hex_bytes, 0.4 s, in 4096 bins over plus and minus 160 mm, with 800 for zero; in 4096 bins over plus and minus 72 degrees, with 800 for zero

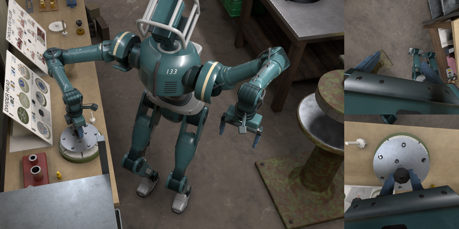R -359 1317 1112, 0 100 1, 51 1 -86, 38. L 275 1011 845, 0 100 0, -89 0 45, 110. Base. Camera 1426, 3 73 68, 100 -4 0

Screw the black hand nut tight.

7FD7FA8037F87FFD5FFFC800800800800800800000800800800
